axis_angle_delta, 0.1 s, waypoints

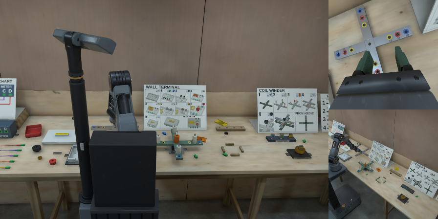R 576 90 87, 69 -10 -72, -14 -99 0, 56. Base. Camera -999 -83 978, 89 -5 -45, -4 -100 4

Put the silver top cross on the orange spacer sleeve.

position: 2.2 4.1 -1.2; rotation: 0.04 -0.04 1.00 8.0
base: 0.0 0.0 0.0
